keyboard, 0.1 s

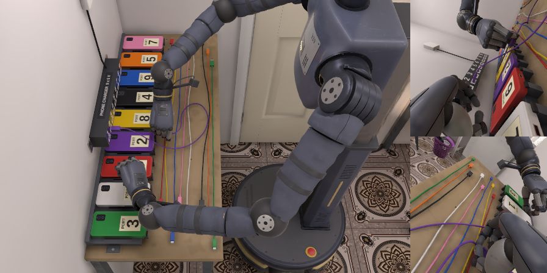R -123 1108 788, -3 100 0, 1 0 -100, 0, tips 18 40 107, 19 52 108, 6 45 63, -11 43 56, -22 42 51. L -245 1064 617, -63 64 44, -5 53 -84, 1, tips 17 -35 106, 18 -58 108, 6 -43 74, -10 -40 66, -21 -39 59. Base. Camera 1144, 0 82 58, 100 0 0

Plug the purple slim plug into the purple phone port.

R> a5 r3 w17 e3 L> x1
